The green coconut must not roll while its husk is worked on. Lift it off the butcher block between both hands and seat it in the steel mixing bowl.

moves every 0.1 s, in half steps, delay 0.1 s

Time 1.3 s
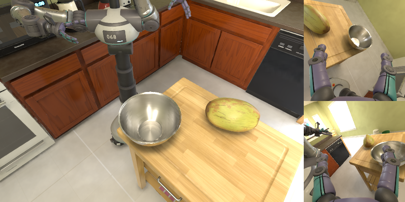C549 R431578406599507490489529405083t500450596i508549597m492549597e355579454 L529578444495550413410459482083t500550596i508451597m492451597e481548460

hold
R500504500 L500504500
R500518500e500518500 L500518500e500518500
R500534500e500536500 L500536500e500536500
R500546500e500546500 L500546500e500544500
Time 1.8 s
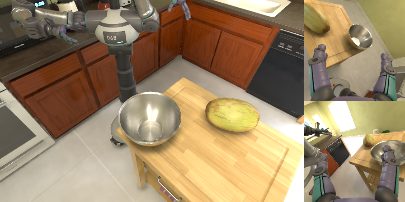C549 R431583405599507490489529405083t500450596i508549597m492549597e355583454 L529582444495550413410459482083t500550596i508451597m492451597e481551460

R500552500e497546499 L501550502e503542501
R500546500e500544500 L501546502e502540499
R501540502e500540500 L500540500e500540500
R501530502e503536501 L500530500e498540501
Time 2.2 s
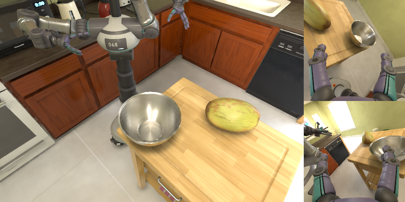C549 R431593406599507490489529405083t500450596i508549597m492549597e355592454 L529592444495550413410459482083t500550596i508451597m492451597e481560460

R500514500e503522501 L500514500e498530501
hold
hold
hold
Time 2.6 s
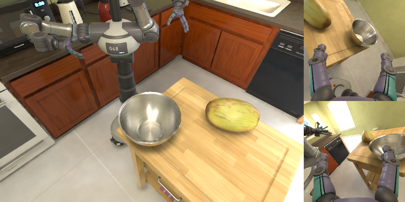C549 R431595405599507490489529405083t500450596i508549597m492549597e355595454 L529594444495550413410459482083t500550596i508451597m492451597e481564460

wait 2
Lt500503498i500497498m500497498
Lt500511494i500489494m500489494
Lt500518488i500481488m500481488
Lt500520485i500479485m500479485
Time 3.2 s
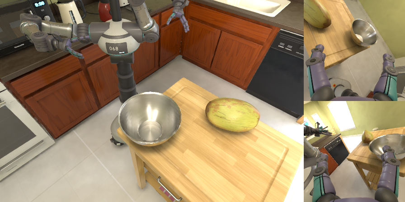C549 R431595405599507490489529405083t500450596i508549597m492549597e355595454 L529594444495550413410459482083t500562589i508438590m492438590e481564460

Lt500514487
Li500492492m500492492
hold
hold
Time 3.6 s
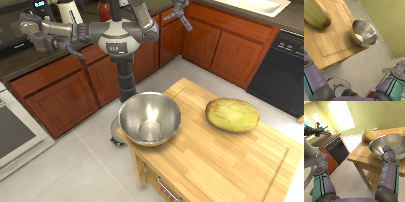C549 R431595405599507490489529405083t500450596i508549597m492549597e355595454 L529594444495550413410459482083t500572579i508428580m492428580e481564460

hold
Rt500496498i500504498m500504498
Rt500489494i500512494m500512494
Rt500481488i500519488m500519488
Rt500481485i500520485m500520485
Rt500486487i500514487m500514487
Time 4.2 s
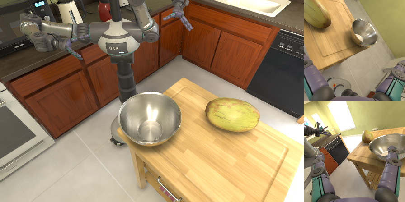C549 R431595405599507490489529405083t500438589i508562590m492562590e355595454 L529594444495550413410459482083t500572579i508427580m492427580e481564460

Ri500508492m500508492
hold
hold
hold
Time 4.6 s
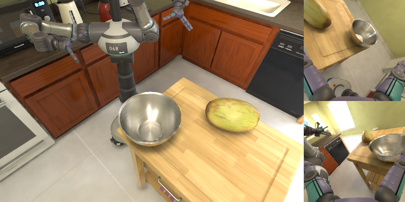C549 R431595405599507490489529405083t500428579i508572581m492572581e355595454 L529594444495550413410459482083t500573579i508427580m492427580e481564460

L502502499502500499500
L503508497508502499500
L505518492517506500500e506498498
L509528488525508499500e508498497
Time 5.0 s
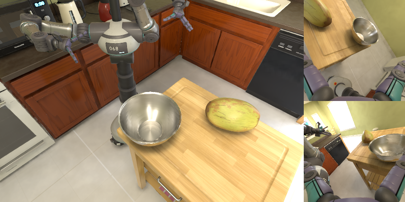C549 R431595405599507490489529405083t500428579i508572581m492572581e355595454 L529596444493555417410461481083t500573579i508427580m492427580e481564460

L512536485533512499500e511500494
L515544482541516496500e514500491
L518550479547522489500e515500488
L519554476550528484500e516502486
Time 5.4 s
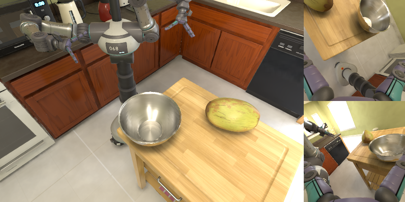C549 R431595405599507490489529405083t500428579i508572581m492572581e355595454 L533606440487578438406470482083t500573579i508427580m492427580e484564458

L521556471552534479500e518502485
L523554464550540474500e517502483
L522550454544548469500e517504483
L518546438536554464500e515506484
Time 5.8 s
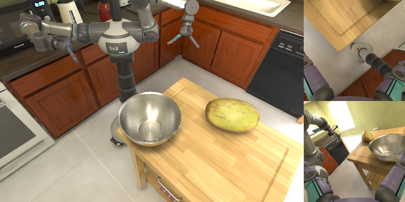C549 R431595405599507490489529405083t500428579i508572581m492572581e355595454 L538620431493597479401495510083t500573579i508427580m492427580e488565454

L512542421528560460500e515506484
L502536406517564458500e516504486
L485528388503568461500e514504486
L466520376492570465500e512506487
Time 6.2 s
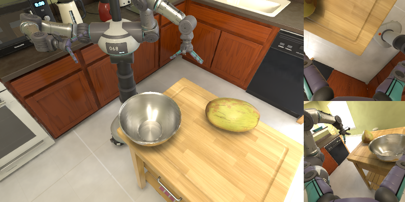C549 R431595405599507490489529405083t500428579i508572581m492572581e355595454 L537627409516598486420521556083t500573579i508427580m492427580e491566451

L445510371482570468500e511506490
L424498370473568473500e509504490
L407488376467566480500e509504490
L397480390465562485500e508504493
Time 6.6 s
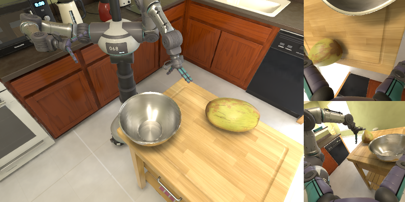C549 R431595405599507490489529405083t500427579i508572581m492572581e355595454 L520626381519588457462547580083t500573579i508427580m492427580e493567448

L391474405464558489500e508504493
L392468424466554493500e507504491
L402468440470548494500e505504492
L416470456475538494500e505504492
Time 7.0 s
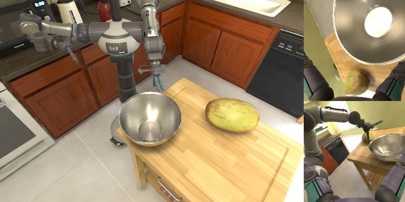C549 R431595405599507490489529405083t500427579i508572581m492572581e355595454 L499620366505576435493566575083t500573579i508427580m492427580e494568446

L433474469478530497500e504504494
L453480481485522499500e503504497
L473488491492512501500e501502497
L490494497e502500499
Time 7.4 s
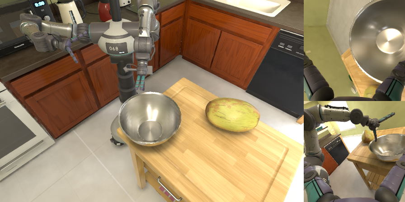C549 R431595405599507490489529405083t500427579i508572581m492572581e355595454 L488616361494567426506574567083t500573579i508427580m492427580e495569445

Le502500499
hold
hold
hold
L499522503
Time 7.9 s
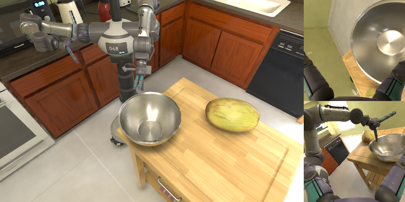C549 R431595405599507490489529405083t500427579i508572581m492572581e355595454 L488615361493567426506574567083t500573579i508427580m492427580e495569445

L499544504
L498556505
L498558505
L498558507
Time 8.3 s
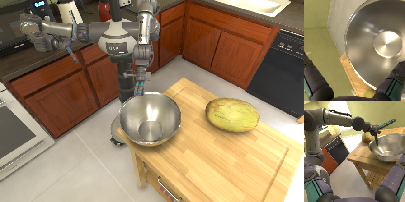C549 R431595405599507490489529405083t500427579i508572581m492572581e355595454 L487627362493567426505574567083t500573578i508427580m492427580e494571442

L498556507499502498500
L498550505
L498540505
L494522513501502502500
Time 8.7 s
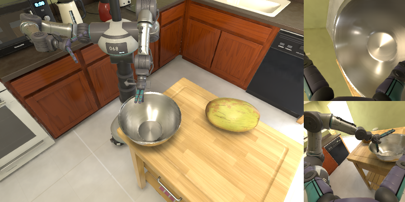C549 R431595405599507490489529405083t500427579i508572581m492572581e355595454 L487638363493567426507574567083t500573578i508427580m492427580e494574438

L489506523501504502500
L484500533500506500500
L480500539500506500500
L476500545500508500500
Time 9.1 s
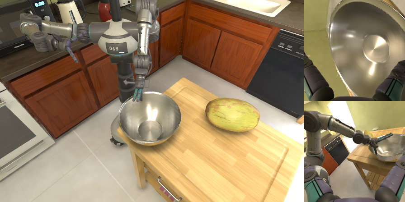C549 R431595405599507490489529405083t500427579i508572581m492572581e355595454 L483638369490567426509574566083t500572579i508427580m492427580e493572441

L476498547500508500500
L479498542500508500500
L481498537500506500500t500502498
L483500530500506500500
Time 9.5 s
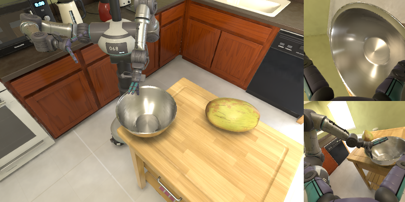C549 R431595405599507490489529405083t500427579i508572581m492572581e355595454 L479638378486567427513575565083t500572580i508427580m492427580e492568446

L488498521
L499490504t500502498
L507478489500498500500
L506462487t500501499
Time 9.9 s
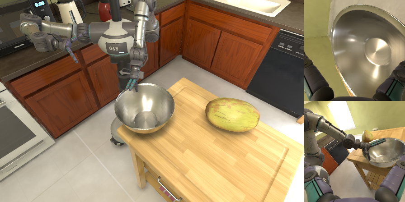C549 R431595405599507490489529405083t500427579i508572581m492572581e355595454 L478636379485567427514575565083t500573579i508427580m492427580e492567448

L502448495t500500499
L502442499t500500499
L502444499t500501499
L500464500
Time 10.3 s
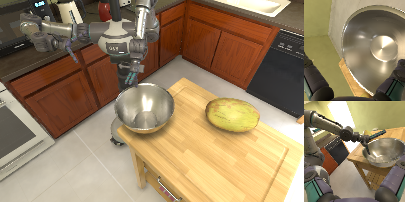C549 R431595406599507490489529405083t500427579i508572581m492572581e355595454 L478624379485567427513575565083t500570581i508427580m492427580e494564455

hold
L500498500
hold
L504500501500498500500
L529500502500492500500
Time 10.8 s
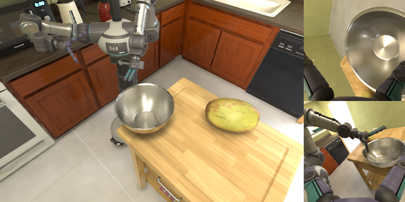C549 R431595405599507490489529405083t500427579i508572581m492572581e355595454 L478623379486567427513575565083t500573578i508427580m492427580e494563456

L554498504500486500500
L576496505497480499500
L589496506496476499500
L596498508496476499500
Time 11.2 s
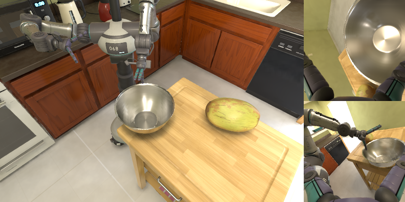C549 R431595405599507490489529405083t500427579i508572581m492572581e355595454 L492622379495566425506575566083t500573578i508427580m492427580e498562458

L601498508497474499500
L602496506497474499500
L604496505497474499500
L605500507497472499500
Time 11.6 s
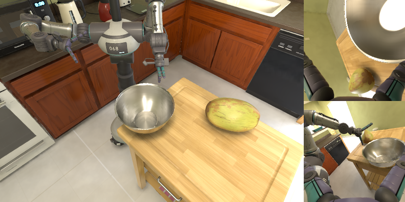C549 R431595405599507490489529405083t500427579i508572581m492572581e355595454 L514622381509564424493577564083t500573578i508427580m492427580e505562459

L603504508497472497500
L602510506497474497500
L602516506496474499500
L600522506496474499500
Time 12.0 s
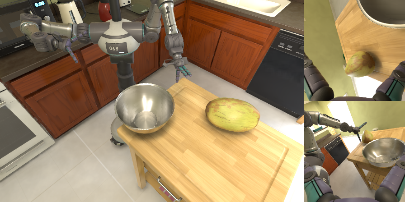C549 R431595405599507490489529405083t500427579i508572581m492572581e355595454 L537623382525562426482578559083t500573578i508427580m492427580e512565456

L600526506497474499500
L600528506497474499500
L598528507497474499500
L596528506497474497500
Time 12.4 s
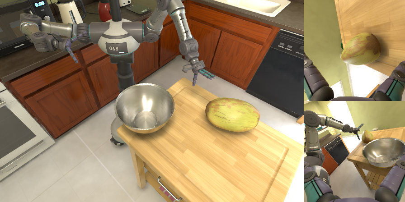C549 R431595405599507490489529405083t500427579i508572581m492572581e355595454 L559629383540560431471580553083t500573578i508427580m492427580e521570451

L591526505497476497500
L580524505497480499500
L570522505497482499500
L559516504497484499500
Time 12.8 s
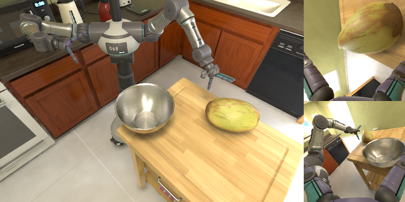C549 R431595405599507490489529405083t500427578i508572581m492572581e355595454 L578635385552558437464581546083t500573578i508427580m492427580e528578446

L546512503497488499500
L526508501498494501500
hold
hold
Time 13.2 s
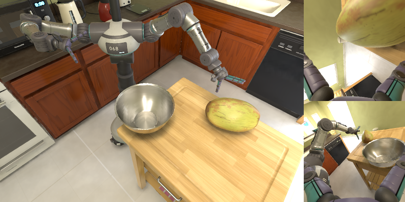C549 R431595405599507490489529405083t500427578i508572581m492572581e355595454 L586637385556557440460582542083t500573578i508427580m492427580e531582444

L498498501
hold
hold
L503520497
L504540492
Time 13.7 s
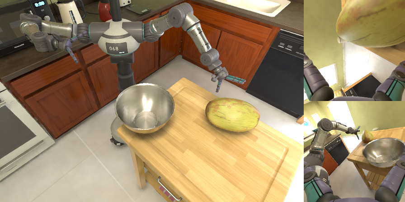C549 R431595406599507490489529405083t500427578i508572581m492572581e355595454 L586639385556557440461582542083t500573578i508427580m492427580e531583444

L505548490
L502542489
L495524481500504500500
L487508471500508500500
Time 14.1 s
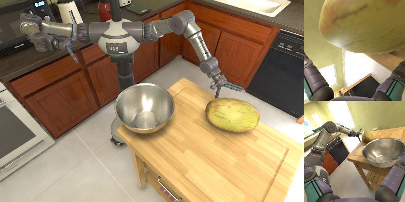C549 R431595405599507490489529405083t500427578i508572581m492572581e355595454 L587647382555557440461582542083t500573578i508427580m492427580e533589440

L474500465500510500500
L466498463500510500500
L461498463500512500500
L462500459500512500500
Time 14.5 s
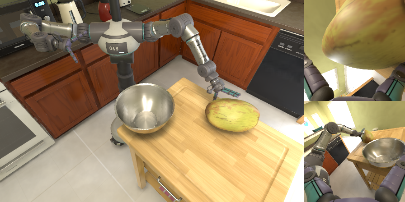C549 R431595406599507490489529405083t500427578i508572581m492572581e355595454 L579647373549558435465582546083t500573578i508427580m492427580e531590437

L467500455500512500500
L470500453500512500500
L476500451497510499500
L482500451497508499500t500499501
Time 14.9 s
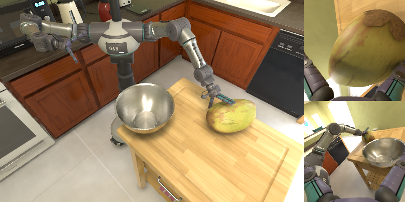C549 R431595405599507490489529405083t500427578i508572581m492572581e355595454 L573647364545558432468582548083t500573578i508427580m492427580e528594433

L489500453500508500500
L496500459500506500500
L499500468500504500500
L500498477499504498500
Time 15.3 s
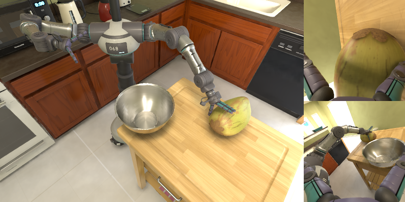C549 R431595405599507490489529405083t500427578i508572581m492572581e355595454 L571647355542558430470582549083t500573578i508427580m492427580e527601429

L502488493
L502476510
L499464515
L500456511
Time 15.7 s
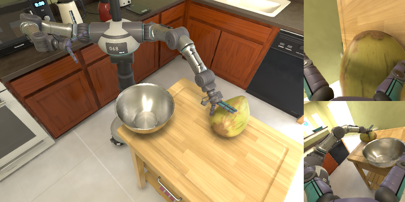C549 R431595405599507490489529405083t500427578i508572581m492572581e355595454 L571643355541557429471582549083t500572579i508427580m492427580e527598430

L500450506t500501499
L499446504
L499448504
L499456503
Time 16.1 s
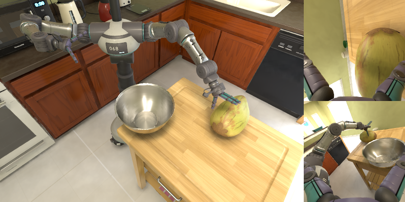C549 R431595405599507490489529405083t500427578i508572581m492572581e355595454 L571632356541557429471582549083t500573578i508427580m492427580e526592433

L501476502
L500492500
hold
hold
L507490502494498496500
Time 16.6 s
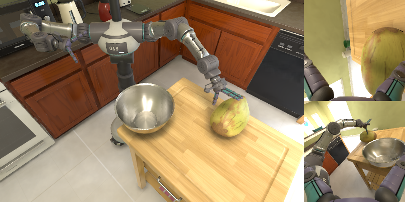C549 R431595405599507490489529405083t500427578i508572581m492572581e355595454 L571628356541557429471582550083t500573578i508427580m492427580e526591433

L516480503487498492500
L520474503483496489500
L525468504480496486500
L529464504475496484500
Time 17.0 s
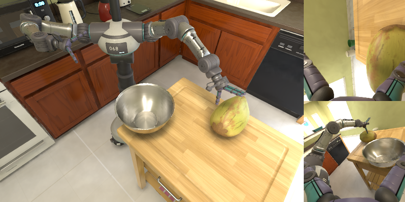C549 R431595405599507490489529405083t500427578i508572581m492572581e355595454 L575624356547547425476588541083t500573578i508427580m492427580e527589435

L531462504472494482500
L531464504474494482500
L531470504474494480500
L533484503472494480500
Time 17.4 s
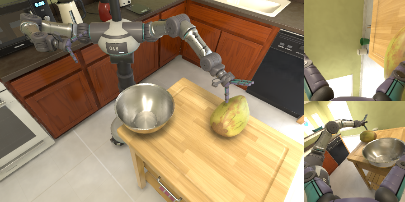C549 R431595405599507490489529405083t500427578i508572581m492572581e355595454 L581616357554525420487597522083t500573578i508427580m492427580e528590436

L533496503472494480500
L533506503472494482500
L533508503472494482500
L530508502475494484500
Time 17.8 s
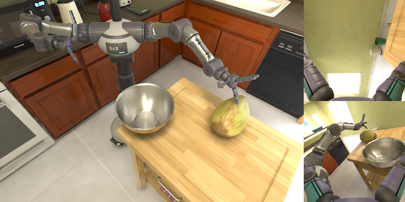C549 R431595405599507490489529405083t500427578i508572581m492572581e355595454 L590615358560497420503600498083t500573578i508427580m492427580e532598434

L527512503479496484500
L520524501483496487500
L515536501488498491500
L509536501494498496500
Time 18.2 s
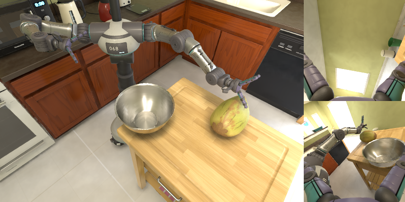C549 R431595405599507490489529405083t500427578i508572581m492572581e355595454 L594619358561482423512598486083t500573578i508427580m492427580e534610431

L504532501
L499526503503500503500
L494520506506502506500
L487512511
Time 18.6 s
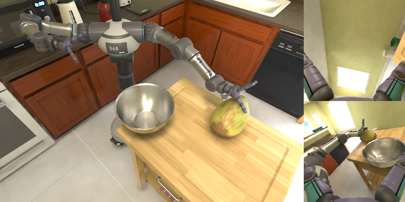C549 R431595405599507490489529405083t500427578i508572581m492572581e355595454 L595625358562481424512598485083t500570581i508427580m492427580e535613431

L482508515505500502500
L483508512509500507500t500507492
L490508508516500514500t500509490
L494508502521500518500t500512487
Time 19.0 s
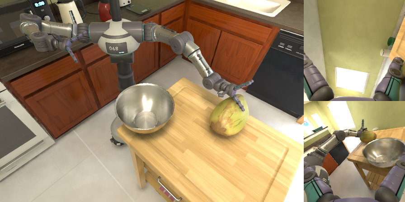C549 R431595406599507490489529405083t500427578i508572581m492572581e355595454 L592625361562487423508599490083t500565586i508427580m492427580e534604432

L497510499526500520500t500513485
L499510496530502523500t500515482
L501512496530502523500t500518479
L493512505525500521500t500519476
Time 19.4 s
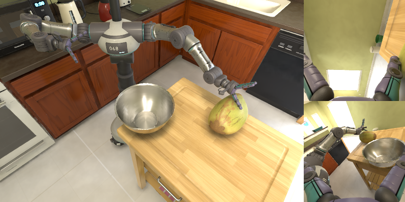C549 R431595405599507490489529405083t500427578i508572581m492572581e355595454 L592626360561512422493599510083t500565586i508427580m492427580e533600434

L484512514521500516500t500518476
L484514514521500518500t500519473
L489514510524500519500t500519472
L487518511521500518500t500519471
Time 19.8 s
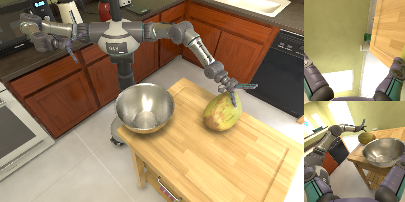C549 R431595406599507490489529405083t500427578i508572581m492572581e355595454 L589627361559528424483596522083t500566585i508427580m492427580e532595435

L481516518521500516500t500517471
L483512517521502516500t500512477
L486508509521502516500t500510481
L480506516515500512500t500510482
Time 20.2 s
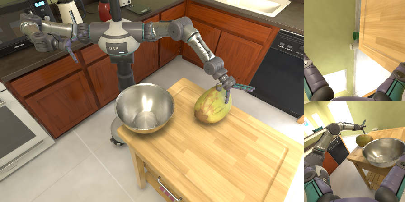C549 R431595405599507490489529405083t500427578i508572581m492572581e355595454 L586630364554545429473589536083t500574577i508427580m492427580e531592436

L472502527506500504500t500510482
L469500532t500510482
L472500529500502500500t500510483
L478500523
